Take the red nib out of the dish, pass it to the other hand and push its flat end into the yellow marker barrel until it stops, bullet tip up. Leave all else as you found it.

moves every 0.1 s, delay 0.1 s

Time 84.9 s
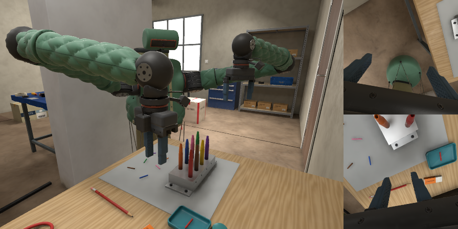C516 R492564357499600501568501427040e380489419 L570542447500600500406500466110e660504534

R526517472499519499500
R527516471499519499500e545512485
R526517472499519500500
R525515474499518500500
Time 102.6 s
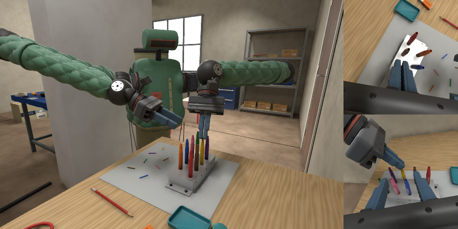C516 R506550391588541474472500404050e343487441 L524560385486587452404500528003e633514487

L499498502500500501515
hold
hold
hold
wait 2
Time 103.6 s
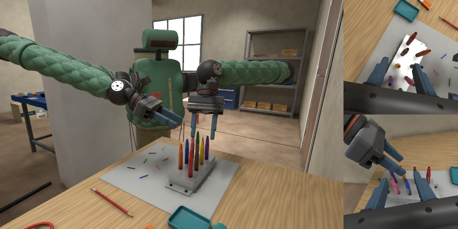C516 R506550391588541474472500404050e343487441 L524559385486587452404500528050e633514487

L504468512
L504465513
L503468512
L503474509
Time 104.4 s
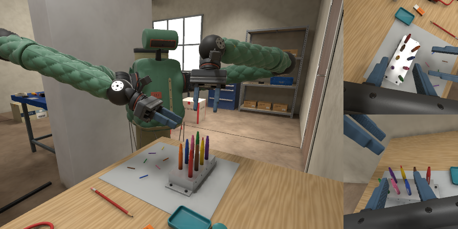C516 R506550391588541474472500404050e343487441 L526540392486587452404500528050e635504492

hold
hold
hold
hold
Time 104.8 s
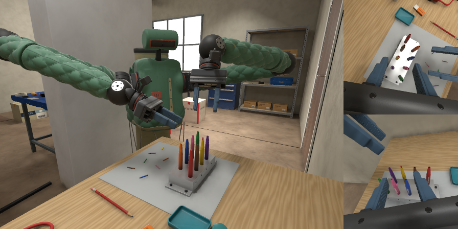C516 R506550391588541474472500404050e343487441 L526540392486587452404500528050e635504492

hold
hold
hold
hold
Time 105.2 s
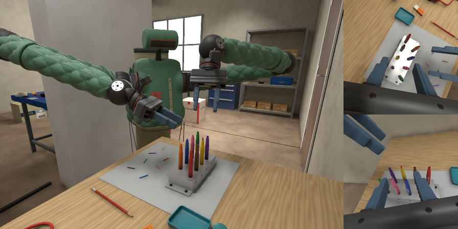C516 R506550391588541474472500404050e343487441 L526540392486587452404500528050e635504492

hold
hold
hold
hold
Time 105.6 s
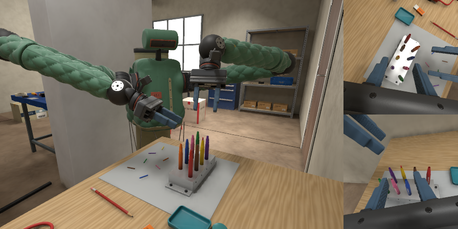C516 R506550391588541474472500404050e343487441 L526540392486587452404500528050e635504492

hold
hold
hold
hold
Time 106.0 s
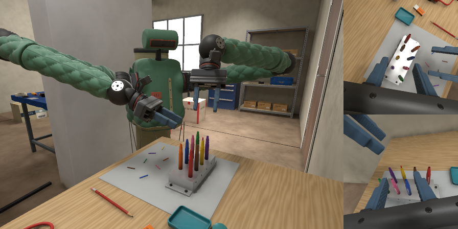C516 R506550391588541474472500404050e343487441 L526540392486587452404500528050e635504492

done
